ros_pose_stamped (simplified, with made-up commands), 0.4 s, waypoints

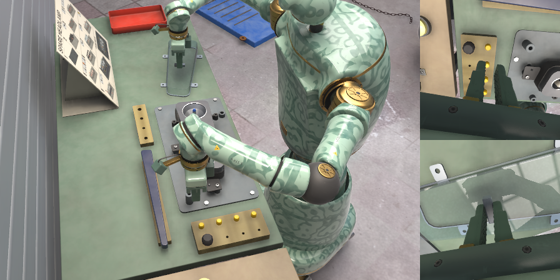R 447 -358 53, 0 0 -100, -24 -97 0, 11. L 541 339 173, 0 0 -100, -14 -99 0, 15. Base. Camera 677 1020 1083, -17 -67 -72, -97 24 0
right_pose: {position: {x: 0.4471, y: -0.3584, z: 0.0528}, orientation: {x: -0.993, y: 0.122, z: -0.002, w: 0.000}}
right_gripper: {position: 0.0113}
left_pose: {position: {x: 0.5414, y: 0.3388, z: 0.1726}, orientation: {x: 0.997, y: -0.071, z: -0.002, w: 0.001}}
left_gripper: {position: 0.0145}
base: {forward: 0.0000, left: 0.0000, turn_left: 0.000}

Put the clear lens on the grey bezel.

right_pose: {position: {x: 0.4479, y: -0.3451, z: 0.1338}, orientation: {x: -0.994, y: 0.106, z: -0.002, w: 0.001}}
right_gripper: {position: 0.0070}
left_pose: {position: {x: 0.5414, y: 0.3390, z: 0.1726}, orientation: {x: 0.997, y: -0.071, z: -0.002, w: 0.002}}
